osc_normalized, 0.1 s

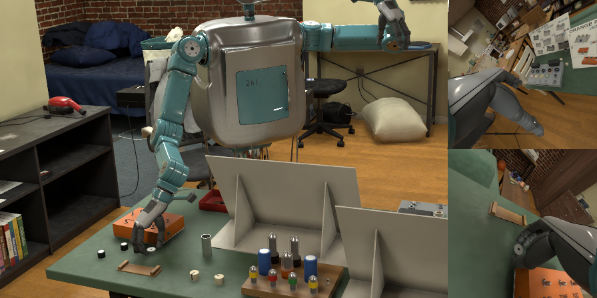R 466 -549 18, 0 0 -100, 21 -98 0, 32, tips 15 23 125, 24 70 125, 6 70 126. L 415 315 492, 0 0 -100, -100 0 0, 96, tips 15 12 123, 21 -106 124, 4 -106 125. Base. Camera 1996 -953 807, -88 37 -31, 41 91 -6

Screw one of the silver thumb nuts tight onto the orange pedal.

[0.000, 0.000, 0.000, 0.000, 0.000, 0.000, 0.33, 0.000, 0.000, 0.000, 0.000, 0.000, 0.000, 0.000, 0.000, 0.000, 0.000, 0.000, 0.000, 0.000, 0.000, 0.000, -1.00, 0.000, 0.000, 0.000, 0.000, 0.000, 0.000, 0.000, 0.000, 0.000, 0.000, 0.000, 0.000]
